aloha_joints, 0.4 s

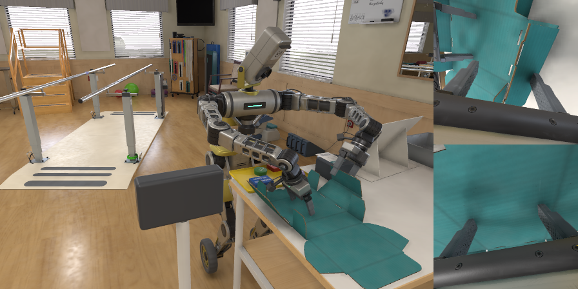R joints 83 14 -91 50 107 -70 -60, 578 -32 818, -1 41 -91, -100 -4 0, 98. L joints 91 33 -93 63 118 -73 28, 574 138 904, 3 -50 -86, -4 86 -50, 84. Torso joints 328. Base. Camera 1340 -657 1399, -88 33 -35, 35 94 1
[1.597, 0.578, -1.617, 1.100, 2.062, -1.280, 0.491, 0.76, 1.440, 0.236, -1.594, 0.874, 1.876, -1.221, -1.054, 0.89, 0.328, 0.000, 0.000, 0.000]

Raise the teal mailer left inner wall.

[1.633, 0.441, -1.646, 1.058, 2.123, -1.221, 0.567, 0.46, 1.430, 0.231, -1.599, 0.874, 1.871, -1.207, -1.049, 0.89, 0.324, 0.000, 0.000, 0.000]
